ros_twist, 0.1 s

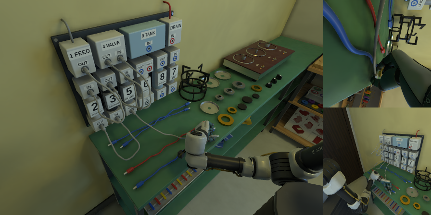R 261 -459 812, -71 -34 -62, 43 -90 0, 5, tips 15 32 124, 15 61 126, 7 43 74, -10 41 66, -21 40 59. Base. Camera 388 119 1481, 15 -73 -67, -98 -21 1

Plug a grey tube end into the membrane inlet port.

twist: {linear: {x: 0.000, y: 0.000, z: 0.000}, angular: {x: 0.00, y: 0.00, z: 0.00}}
gripper: {position: 0.000}
thumb: {thumb_x: 0.000, thumb_y: 0.020, thumb_z: -0.008}
index: {index_x: -0.003, index_y: -0.013, index_z: -0.010}
middle: {middle_x: 0.000, middle_y: 0.000, middle_z: 0.000}
ring: {ring_x: 0.000, ring_y: 0.000, ring_z: 0.000}
little: {little_x: 0.000, little_y: 0.000, little_z: 0.000}
cmd_vel: {linear: {x: 0.000, y: 0.000}, angular: {z: 0.00}}
